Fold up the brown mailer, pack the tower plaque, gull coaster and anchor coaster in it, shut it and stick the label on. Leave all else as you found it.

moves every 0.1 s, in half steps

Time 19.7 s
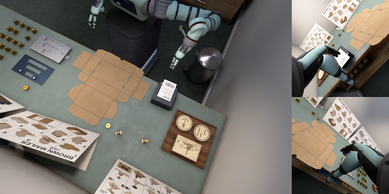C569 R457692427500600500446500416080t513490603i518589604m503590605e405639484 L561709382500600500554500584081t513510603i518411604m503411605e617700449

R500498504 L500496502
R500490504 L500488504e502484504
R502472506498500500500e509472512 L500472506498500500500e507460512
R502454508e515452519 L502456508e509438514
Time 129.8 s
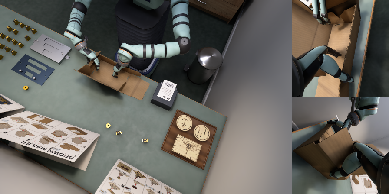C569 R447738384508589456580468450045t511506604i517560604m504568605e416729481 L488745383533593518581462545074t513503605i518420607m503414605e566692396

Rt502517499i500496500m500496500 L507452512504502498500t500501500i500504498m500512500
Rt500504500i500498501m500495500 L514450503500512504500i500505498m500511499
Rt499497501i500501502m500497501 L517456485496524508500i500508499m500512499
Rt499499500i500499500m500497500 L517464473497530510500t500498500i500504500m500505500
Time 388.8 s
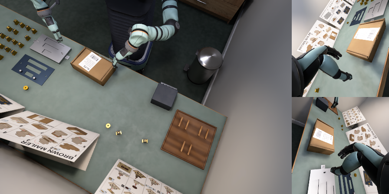C569 R402711414500600500542500409041t513512605i517566605m503566606e369687501 L488711378500600500582500557061t513498605i518424605m504424605e555702433

hold
hold
hold
hold
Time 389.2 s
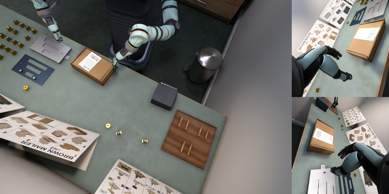C569 R403711414500600500542500409041t513512605i517566605m503566606e369687501 L488711378500600500582500557061t513498605i518424605m504424605e555702433

hold
hold
hold
hold
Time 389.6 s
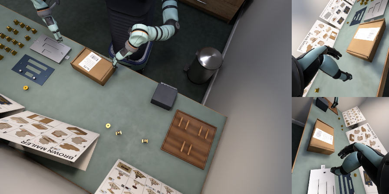C569 R403711414500600500542500409041t513512605i517566605m503566606e369687501 L488711378500600500582500557061t513498605i518424605m504424605e555702433

done
